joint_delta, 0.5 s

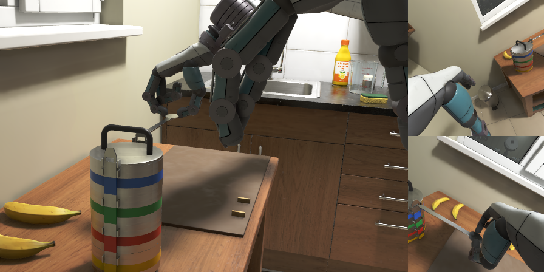R joints 135 47 -109 120 56 -66 91, 724 -110 218, 3 12 -99, 99 -10 1, 9, tips 25 36 134, 27 76 136, 9 56 79. L joints 108 106 -59 130 88 -69 28, 502 499 364, 0 0 -100, -100 0 0, 119, tips 22 14 152, 30 -130 154, 6 -130 154. Torso joints 393. Base. Camera 564 862 447, 9 -96 -26, -99 -10 5

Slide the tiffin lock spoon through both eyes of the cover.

R495485506495499493509491t501509496i501492496m500500501 L500500499499500501499500 B500500500
